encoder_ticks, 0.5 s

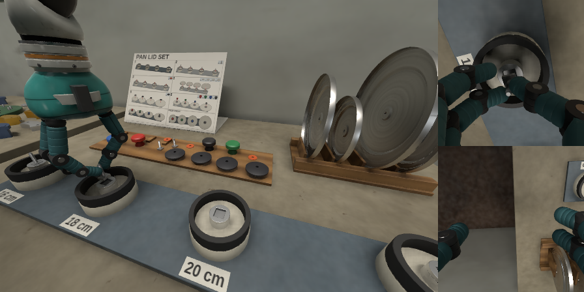R joints 99 115 -62 116 119 -105 -61, 308 -422 339, 0 1 -100, -1 100 1, 80, tips 0 -49 145, 12 48 147, -12 48 147. L joints 75 86 -74 130 -94 77 45, 341 294 76, -4 4 -100, 95 -30 -5, 5, tips 0 7 142, 12 -21 147, -12 -9 143. Torso joints 467. Base. Head 18 29. Camera 194 28 235, 83 27 -48, 31 -95 0
3176,3351,1347,3363,3396,851,1357,80,0,-49,145,12,48,147,-12,48,147,2902,3027,1210,3528,975,2928,2555,5,0,7,142,12,-21,147,-12,-9,143,467,0,0,2048,2254,2377

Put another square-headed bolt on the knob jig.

3177,3352,1348,3363,3397,850,1357,80,0,-49,145,12,48,147,-12,48,147,2905,3022,1178,3524,954,2902,2556,3,0,5,141,12,-21,147,-12,-6,142,467,0,0,2048,2252,2376
